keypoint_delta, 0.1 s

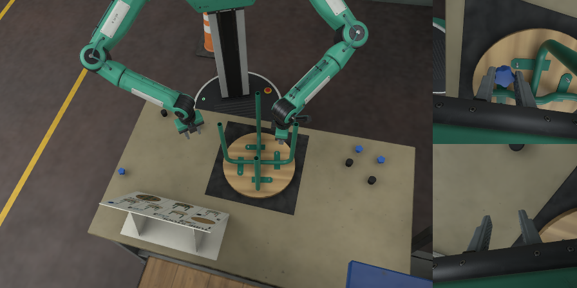R -256 1313 787, 0 100 0, 91 0 41, 42. L 117 1320 744, 0 100 2, -20 1 -98, 28. Base. Camera 1431, -10 87 48, 99 12 0

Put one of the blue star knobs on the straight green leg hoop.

R500500500 L483520482507500508494501490 B500500500
